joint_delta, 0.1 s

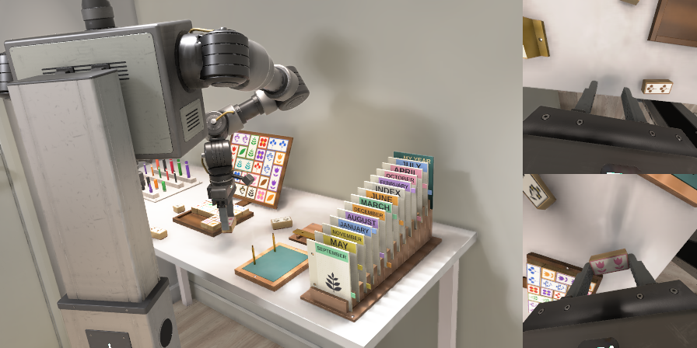R joints 72 13 -120 123 -71 -33 104, 296 -132 873, 0 0 -100, -100 -8 0, 62. L joints 71 33 -107 113 -71 -25 -48, 392 218 882, 0 0 -100, -59 -80 0, 44. Torso joints 874. Base. Camera -890 -581 1452, 91 25 -33, 23 -97 -11

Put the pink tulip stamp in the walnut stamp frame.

R528445529390521577244492 L501500500502499501502500 T499 B500500500
